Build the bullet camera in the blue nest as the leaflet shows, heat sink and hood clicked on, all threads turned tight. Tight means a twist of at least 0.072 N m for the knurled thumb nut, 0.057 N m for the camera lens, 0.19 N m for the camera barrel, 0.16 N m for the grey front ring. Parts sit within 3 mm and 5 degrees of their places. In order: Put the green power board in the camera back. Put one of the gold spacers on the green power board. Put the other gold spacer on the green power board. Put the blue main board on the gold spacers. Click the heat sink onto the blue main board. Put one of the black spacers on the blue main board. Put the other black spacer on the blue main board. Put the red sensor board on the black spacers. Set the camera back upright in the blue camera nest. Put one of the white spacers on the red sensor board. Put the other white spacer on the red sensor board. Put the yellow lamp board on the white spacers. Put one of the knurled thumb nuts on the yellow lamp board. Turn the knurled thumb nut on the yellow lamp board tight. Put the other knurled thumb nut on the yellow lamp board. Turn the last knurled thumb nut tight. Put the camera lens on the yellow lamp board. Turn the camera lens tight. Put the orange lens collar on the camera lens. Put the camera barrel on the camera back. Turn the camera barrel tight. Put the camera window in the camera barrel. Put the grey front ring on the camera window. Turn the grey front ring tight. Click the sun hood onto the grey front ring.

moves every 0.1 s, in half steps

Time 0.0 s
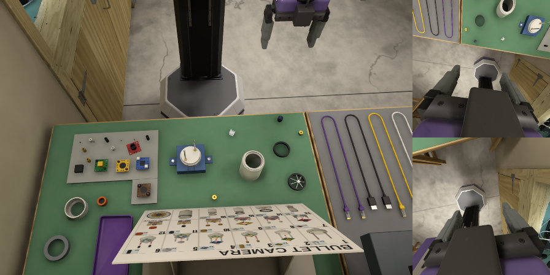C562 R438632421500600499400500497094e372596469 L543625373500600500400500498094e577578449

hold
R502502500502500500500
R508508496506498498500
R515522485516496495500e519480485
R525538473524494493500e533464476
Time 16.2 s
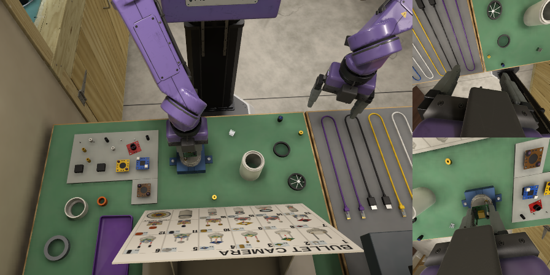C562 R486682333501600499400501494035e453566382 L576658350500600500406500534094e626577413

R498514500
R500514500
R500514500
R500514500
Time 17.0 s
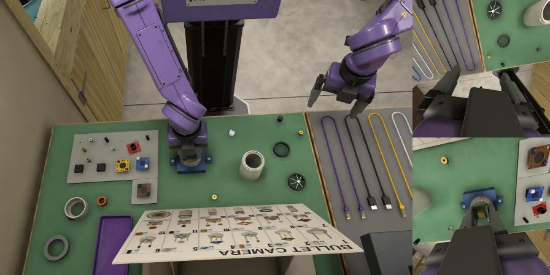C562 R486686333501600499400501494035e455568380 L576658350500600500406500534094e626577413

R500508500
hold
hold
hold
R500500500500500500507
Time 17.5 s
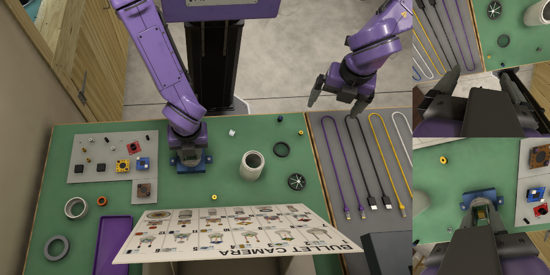C562 R486687333501600499400501494035e455569379 L576658350500600500406500534094e626577413

hold
hold
hold
R500484500
R500456500
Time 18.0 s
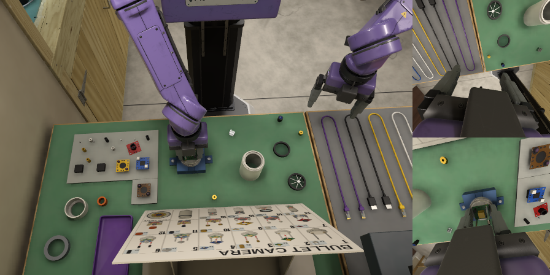C562 R486687333501600499400501494042e455569380 L576658350500600500406500534094e626577413

R498428500
R494410502
R482412503502504500481
R462430502502512500500
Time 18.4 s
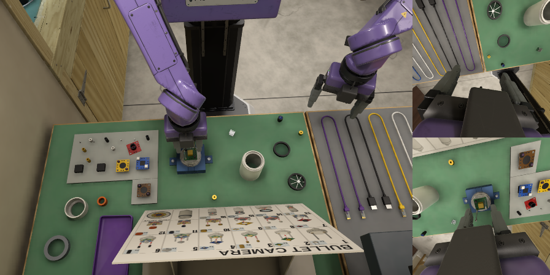C562 R485674333501600499400501494031e452562385 L576658350500600500406500534094e626577413

R430462500502524500500e453474526
R394492502500534500500e445484519
R368518501500542500500
R352536502500546500500
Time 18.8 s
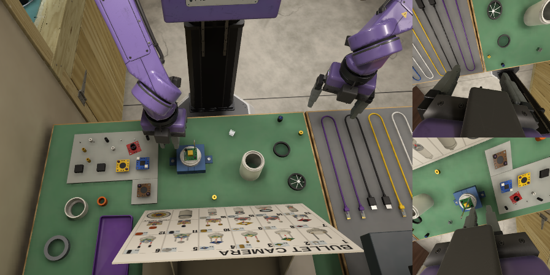C562 R471670333501600499401501511023e443558389 L576658350500600500406500534094e626578413

R348548504502548502500
R346554504502550502500
R344556504502550502500
R344556504500550502500
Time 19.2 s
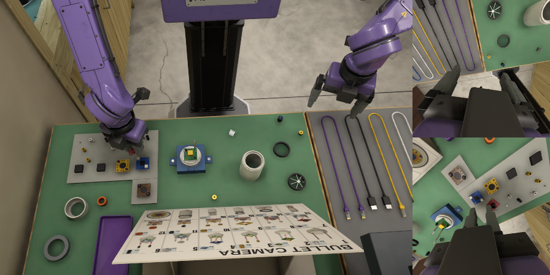C562 R447678334501600500407501537023e434561388 L576658350500600500406500534094e626578413

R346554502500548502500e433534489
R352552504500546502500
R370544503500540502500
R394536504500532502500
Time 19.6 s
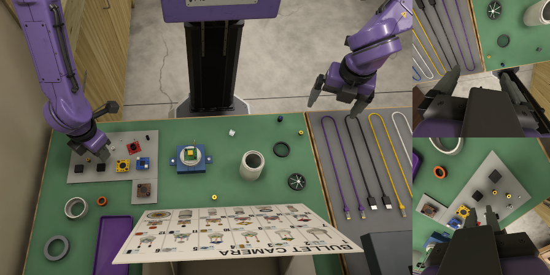C562 R423687334501600500420500560023e423566386 L576658350500600500406500534094e626578413

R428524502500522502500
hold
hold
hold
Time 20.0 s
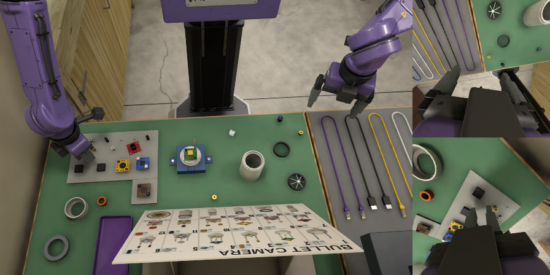C562 R414690334500600500426500567023e420569386 L576658350500600500406500534094e626578413

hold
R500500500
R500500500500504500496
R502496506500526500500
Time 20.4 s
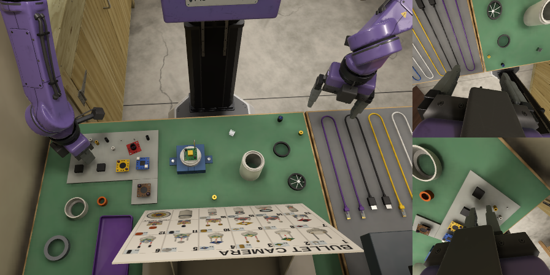C562 R414690334500600500426500568020e420569386 L576658350500600500406500534094e626578413

R505494514500552500500
R507494526500588500500
R512496533498616500500
R512498539500634500500
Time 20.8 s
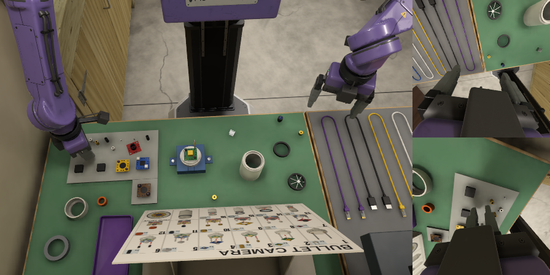C562 R415689337500600500458500591019e425566385 L576658350500600500406500534094e626578413

R512500539500642500500
R510502540500640500500
R510504538500632500500e548490497
R508504532500610500500
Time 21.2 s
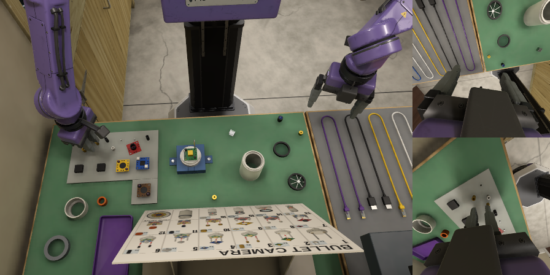C562 R417690344500600500534500594019e435564385 L576658350500600500406500534094e626578413

R507504524500584500500
R503502514500550500500
hold
R500500502500508500500
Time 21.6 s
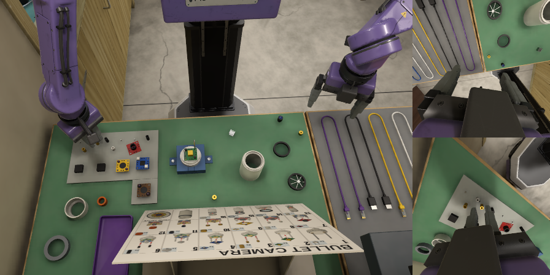C562 R418690347500600500566500575019e439563385 L576658350500600500406500534094e626578413

hold
hold
hold
R502514500500500500497
R502528500
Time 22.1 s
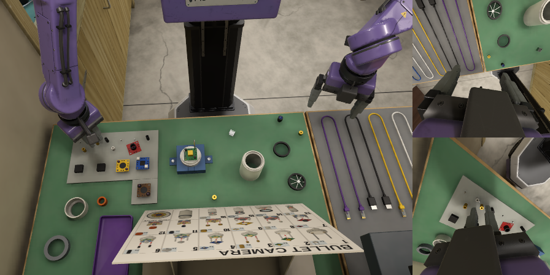C562 R418690347500600500567500574019e439563384 L576658350500600500406500534094e626578413

R502532502
R500526500
hold
hold
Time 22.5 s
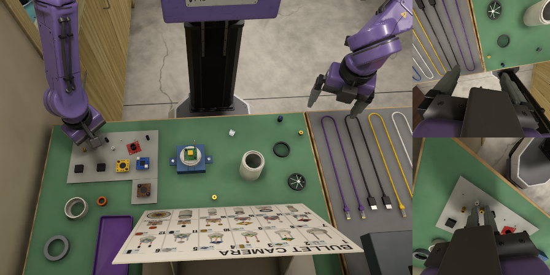C562 R418695347500600500567500574016e438566382 L576658350500600500406500534094e626578413

hold
hold
R500500500500500500491
hold
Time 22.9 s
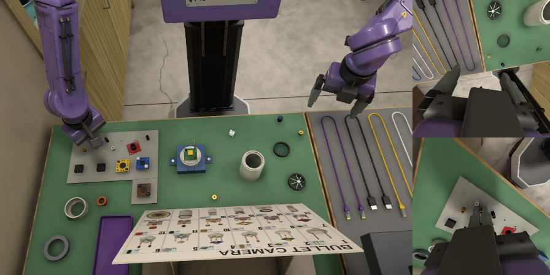C562 R418695347500600500567500574008e438566382 L576658350500600500406500534094e626578413

hold
hold
R500500502500500500497
R500500500500500500505
hold
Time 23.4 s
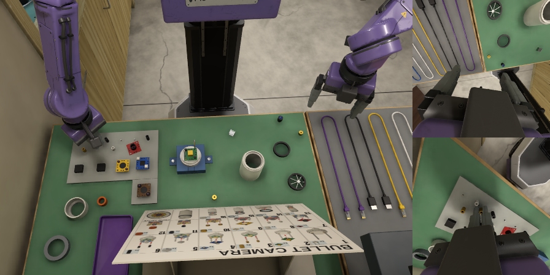C562 R418695347500600500567500574008e438566382 L576658350500600500406500534094e626578413

R500500500
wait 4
R500490500
R502480500
R508466500500496500500
R520456499500488500500
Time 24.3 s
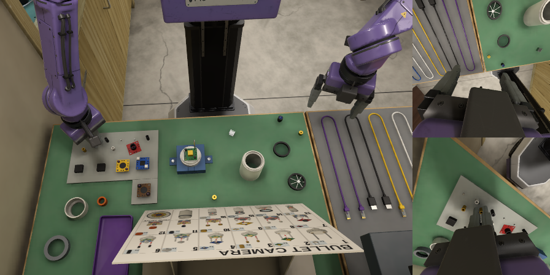C562 R418693347500600500567500574008e439565383 L576658350500600500406500534094e626578413

R548452494500470500500
R582454490500450500500
R615458484500428500500
R637458481500414500500
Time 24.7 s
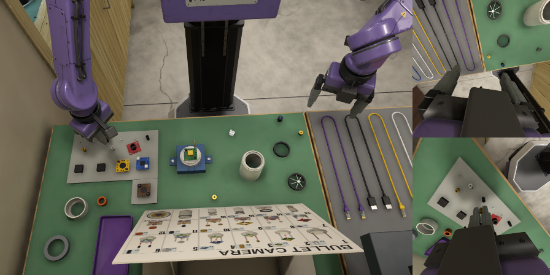C562 R429685345500600499548501588008e445559388 L576658350500600500406500534094e626578413

R649456480502406500500
R655454480502402500500
R657454480500402498500
R657454480500402498500e535488520
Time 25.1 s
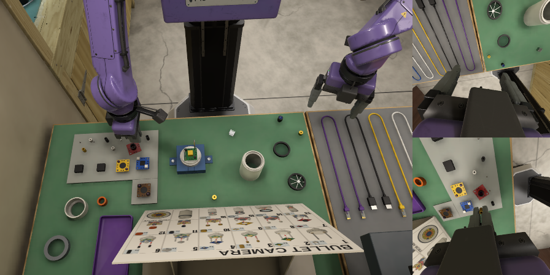C562 R450679343499600500503500600008e455556393 L576658350500600500406500534094e626578413

R657454480500402498500
R653456480500404498500
R639460481500412498500
R619468484500426498500
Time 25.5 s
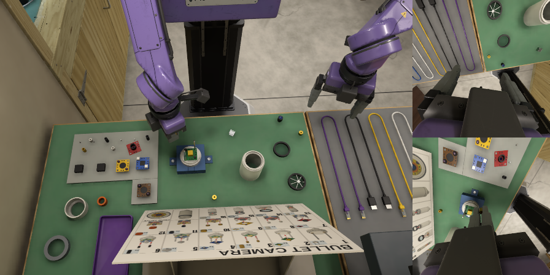C562 R478671339500600500446500584008e461555395 L576658350500600500406500534094e626577413

R588482489500446498500
R558496493500464498500
hold
R512504497500492500500
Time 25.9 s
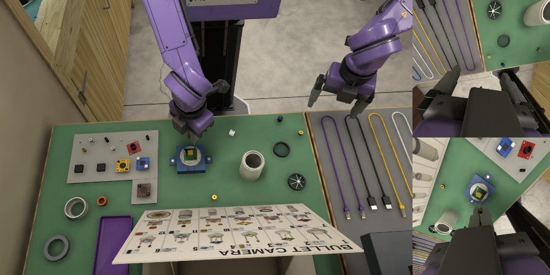C562 R489669338500600500426500568008e463557393 L576658350500600500406500534094e626578413

hold
hold
hold
hold
R500502500
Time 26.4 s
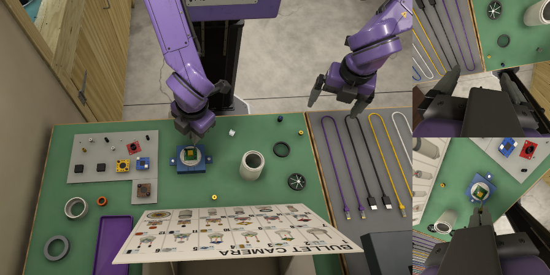C562 R490669337500600500426500567008e463557393 L576658350500600500406500534094e626578413

R498506502
R498510502
R498510502
R500508500
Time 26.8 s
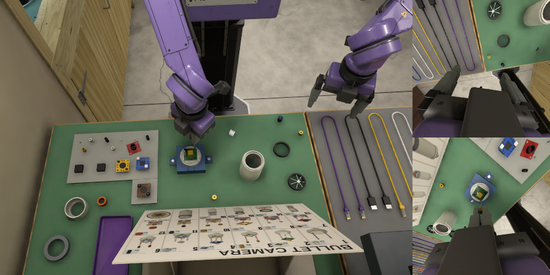C562 R490670338500600500426500567008e464557393 L576658350500600500406500534094e626578413

R500506500
hold
R500504500
hold
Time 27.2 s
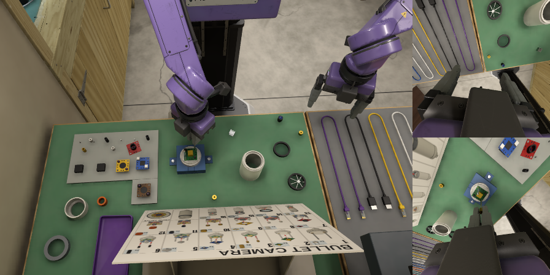C562 R490671337500600500426500567008e464558392 L576658350500600500406500534094e626578413

R500502502
hold
R498500502
R498504500
R500508498
R500512498
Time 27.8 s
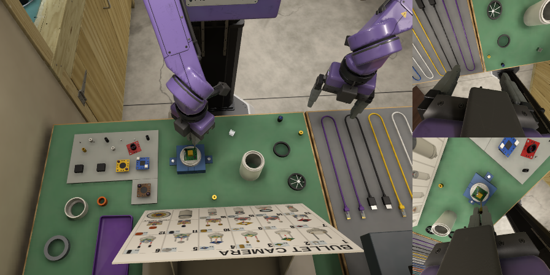C562 R490672338500600500426500567008e464558392 L576658350500600500406500534094e626578413

R502510498
R502506500
R500502502
hold
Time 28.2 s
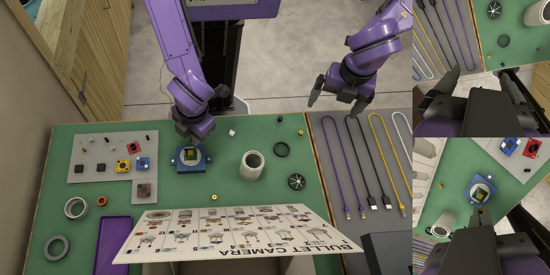C562 R490673337500600500426500567008e464559391 L576658350500600500406500534094e626577413

R498502502
hold
R498502498
R500502498
R500506498
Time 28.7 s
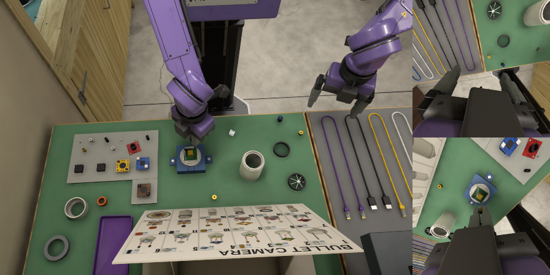C562 R490674337500600500426500567008e464559391 L576658350500600500406500534094e626578413

R500508500
R500512502
R500514502
R500514502
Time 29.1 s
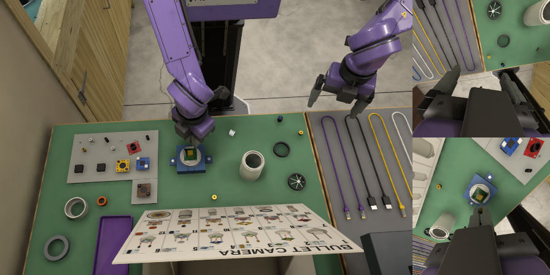C562 R490675337500600500426500567008e465560390 L576658350500600500406500534094e626578413

R500514500
R500514500
R500514500
R500514500
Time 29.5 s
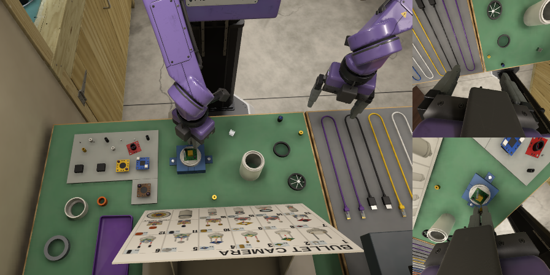C562 R490678338500600500426500567008e465561389 L576658350500600500406500534094e626578413

R500514500
R500514500
R500514500
R500514500
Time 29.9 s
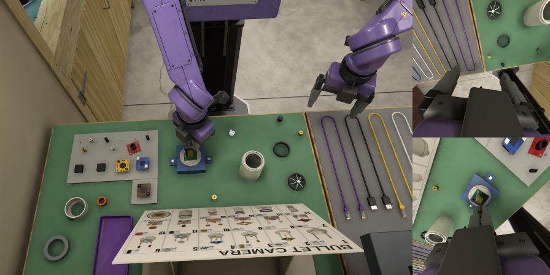C562 R490680338500600500426500567008e466562388 L576658350500600500406500534094e626578413

R500514500
R500514500
R500514500
R500514500
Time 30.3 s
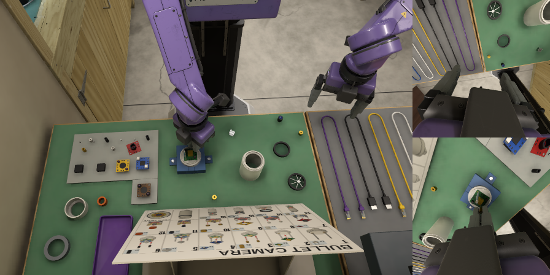C562 R490682337500600500426500567008e466564387 L576658350500600500406500534094e626578413

R498514502
R498514502
R500512502
R500508500
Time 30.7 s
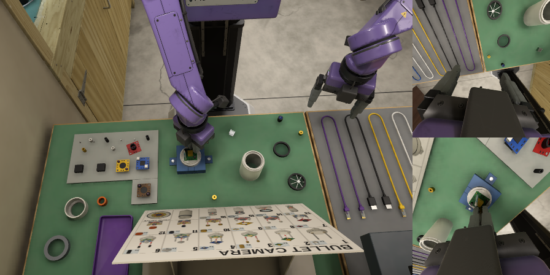C562 R490684338500600500426500567008e467565386 L576658350500600500406500534094e626578413

hold
hold
R500500500500500500510
R500500500500500500508
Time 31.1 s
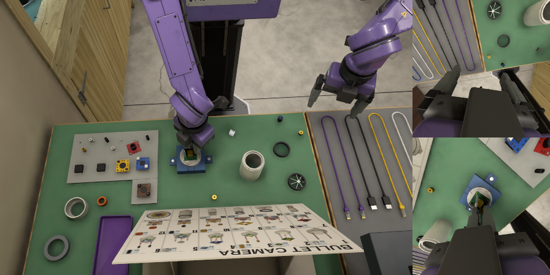C562 R490685338500600500426500567013e467565386 L576658350500600500406500534094e626578413

hold
R500484500
R500458500
R498432500
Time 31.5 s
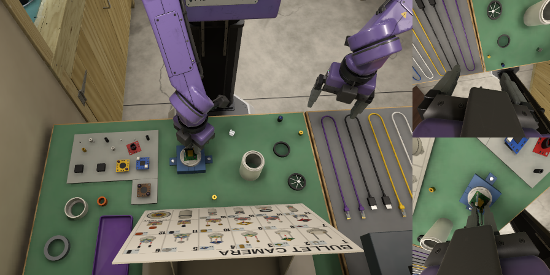C562 R490684337500600500426500567016e467564387 L576658350500600500406500534094e626578413

R496416502500500500507
R484422503e468460534
R466442502
R434472503
